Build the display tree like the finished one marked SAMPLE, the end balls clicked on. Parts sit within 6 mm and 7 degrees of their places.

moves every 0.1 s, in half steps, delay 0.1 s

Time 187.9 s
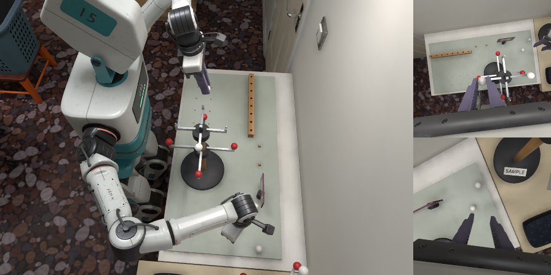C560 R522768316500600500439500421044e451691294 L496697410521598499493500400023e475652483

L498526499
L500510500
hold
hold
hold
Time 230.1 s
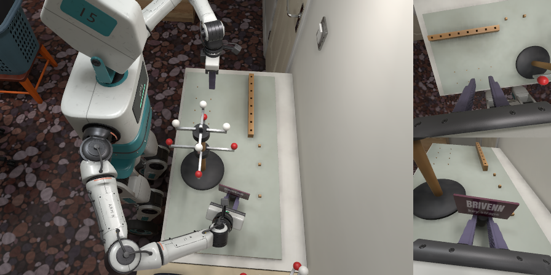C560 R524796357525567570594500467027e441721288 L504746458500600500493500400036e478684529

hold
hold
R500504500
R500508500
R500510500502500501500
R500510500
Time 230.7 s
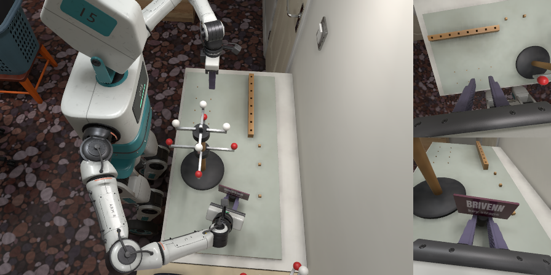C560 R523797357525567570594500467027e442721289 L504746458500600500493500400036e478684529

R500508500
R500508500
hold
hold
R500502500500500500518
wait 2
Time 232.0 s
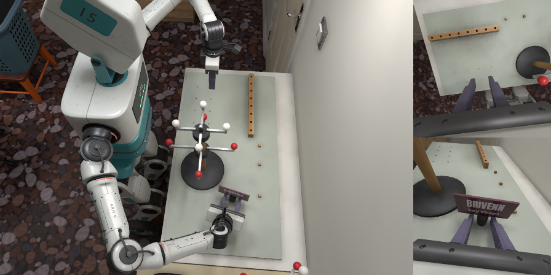C560 R523798356525566571594501467045e441722289 L504746458500600500493500400036e478684529

R483452458
R475430449
R469410462500498500500
R467400484496492502500
R469408500485470503500
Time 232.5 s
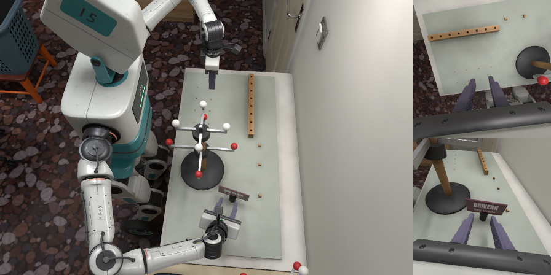C560 R517780347524567571595500467045e431715285 L504746458500600500493500400036e478684529

R472424509475450505500
R479440514468440505500
R485450516466436501500e590472529
R492460519464434497500e589466539
R502474520465434492500
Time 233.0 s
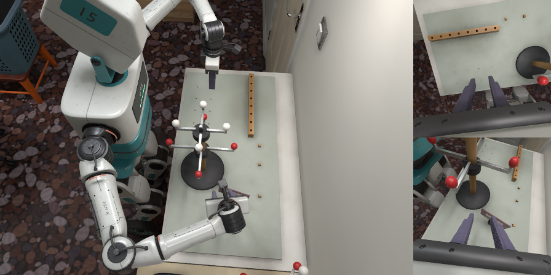C560 R511762349491584554599500517045e443709288 L504746458500600500493500400036e478684529

R512488520467436486500
R521498519470436483500
R527512517472436480500
R534526515475438477500
R536536513479440472500
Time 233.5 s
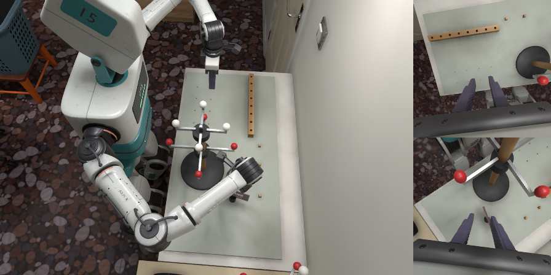C560 R516761354483597517570500571045e464703301 L504746458500600500493500400036e478684529

R535540511483442473500
R528538507489454478500
R517536504493470484500
R507530501498484490500
R503522500
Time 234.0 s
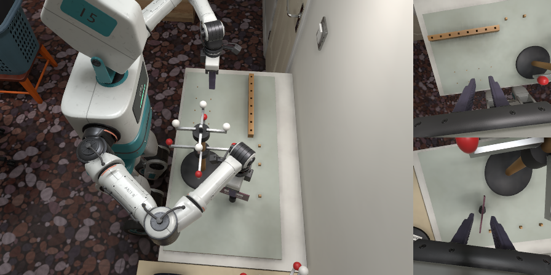C560 R523772356499600500534501594045e469704305 L504746458500600500493500400036e478684529

R500512500
hold
hold
R500522500500500500485
R500544500e503510503
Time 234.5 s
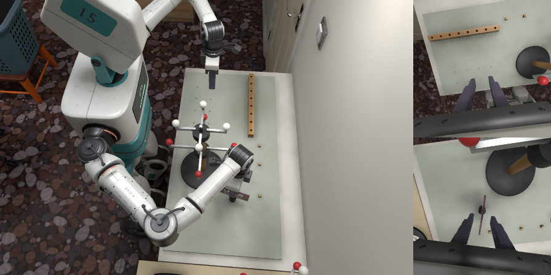C560 R523774357500600500534500594045e469706305 L504746458500600500493500400036e478684529

R500550500
R500544500
R500532500
R500520500
hold
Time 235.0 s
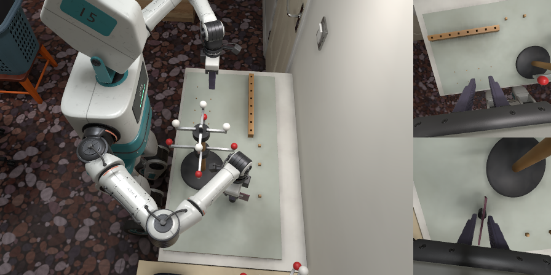C560 R523785356500600500533500594030e469709305 L504746458500600500493500400036e478684529

R500502500
hold
hold
R500500500500500500470
hold
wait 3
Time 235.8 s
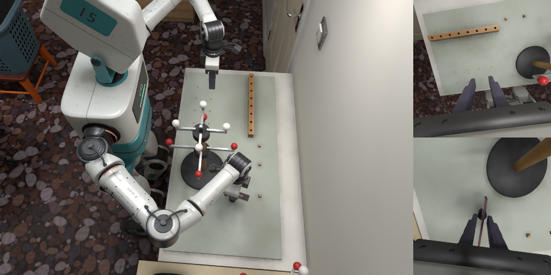C560 R523786356500600500533500594016e469710305 L504746458500600500493500400036e478684529

hold
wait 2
R500490500
R500476500
R500452500500498500500
R500426500500492500500
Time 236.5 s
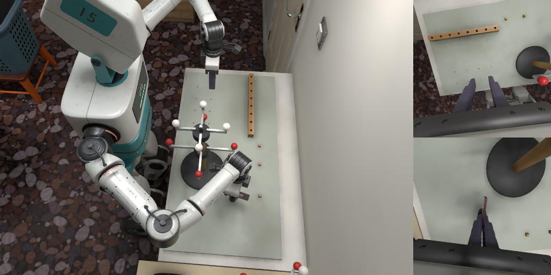C560 R523784356500600500533500594004e469709305 L504746458500600500493500400036e478684529

R500402503500484500500
R500386503499476502500
R499380504499470502500
R499378507500466500500
R500380510500462500500e506444521
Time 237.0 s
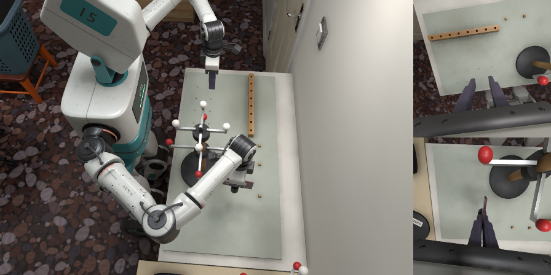C560 R523753357500600500513500599004e469696307 L504746458500600500493500400036e478684529

R497382513499458502500e504434527
R495384516499454502500e496420530
R493386518500452500500e485406534
R488388521500450500500e479406539
R483392525500446500500e478414544
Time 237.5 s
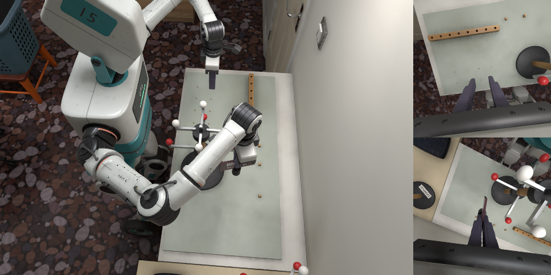C560 R522724361500600500475500597004e468678313 L504746458500600500493500400036e478684529

R479398532500444500500e476422545
R473402537500444500500e474426548
R463412542500442500500e468432549
R454422548500440500500e465442546
R444436553500440500500e464450538
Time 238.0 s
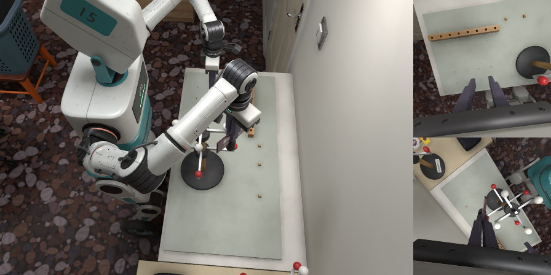C560 R515696370500600500429500570004e461657326 L504746458500600500493500400036e478684529

R434452560500440500500e467462528
R428478560500442500500e477478512
R430506554500448500500e487492497
R447530540502458501500e496504486
R470546522502472501500
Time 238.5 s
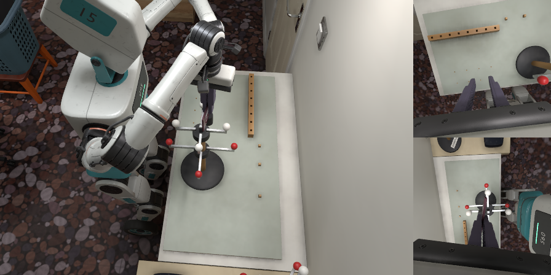C560 R497686386501600499402501522004e453648332 L504746458500600500493500400036e478684529

R488546508502484501500
R497528503
R500510500
R500502500
hold
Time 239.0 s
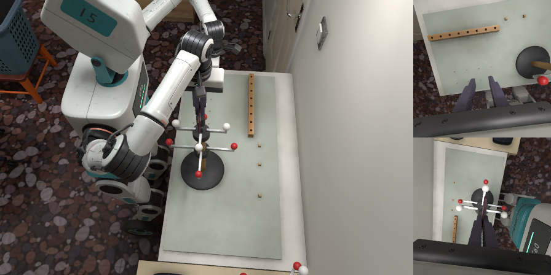C560 R493695389500600500400500508004e454650328 L504746458500600500493500400036e478684529

hold
hold
R500508500
R498518499
R498522499
R500522500
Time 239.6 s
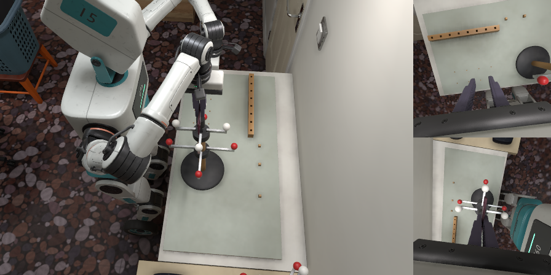C560 R493698389501600500400501508004e455651328 L504746458500600500493500400036e478684529

R500530500
R500536500
R500530500
R500520500
R500510500
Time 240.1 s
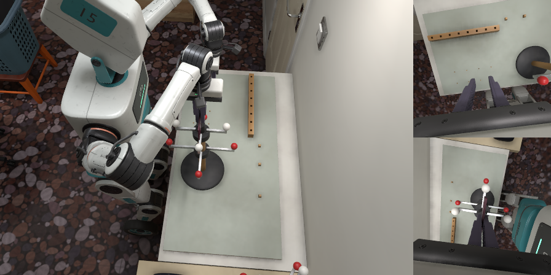C560 R493706389501600500400501508004e456654325 L504746458500600500493500400036e478684529

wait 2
R500502500500500500540
R500502500500500500540
R500502500500500500540
R500502500500500500540
R501500498500500500540
hold
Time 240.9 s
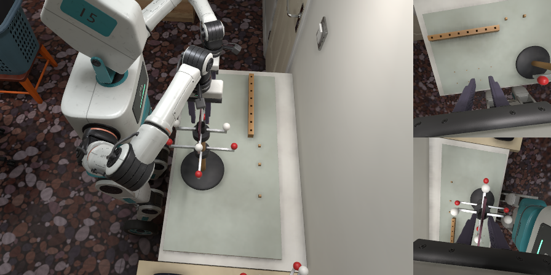C560 R493707389500600500400500508043e456654325 L504746458500600500493500400036e478684529

R500500500
Re496494502
hold
hold
R500498500
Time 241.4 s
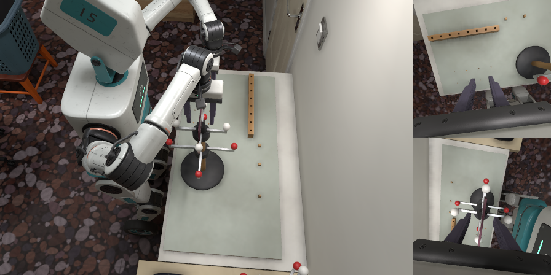C560 R493707389500600500400500508061e456653325 L504746458500600500493500400036e478684529

R500484500
R500466500
R500444500
R499430494
R499438476
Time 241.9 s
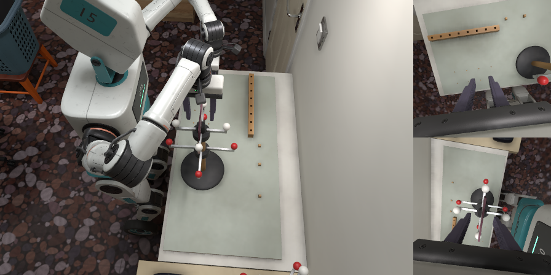C560 R493699389500600500400500508061e455652327 L504746458500600500493500400036e478684529

R500456449e480496484
R501478416e472510455
R499498393e472526433
R500512395e474534433
R500518410e477532446
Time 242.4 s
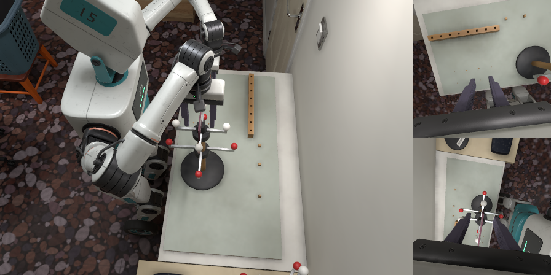C560 R493689371501600501400501508061e449653318 L504746458500600500493500400036e478684529

R501516439
R499510463
R500506484
hold
hold
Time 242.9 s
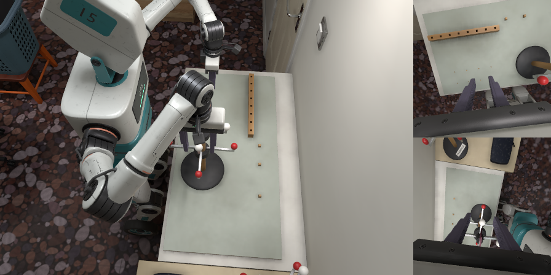C560 R493693356500600500400500508061e445659309 L504746458500600500493500400036e478684529

hold
hold
hold
hold
hold
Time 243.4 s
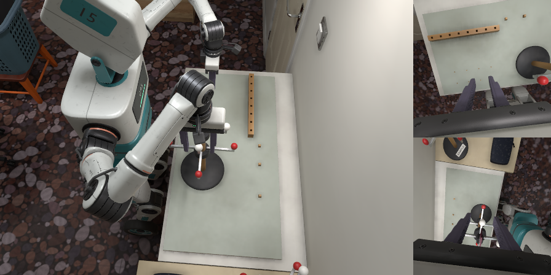C560 R493693356500600500400500508061e445659309 L504746458500600500493500400036e478684529

hold
hold
hold
hold
hold
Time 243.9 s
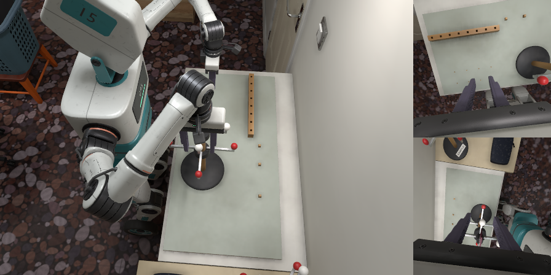C560 R493693356500600500400500508061e445659309 L504746458500600500493500400036e478684529

done
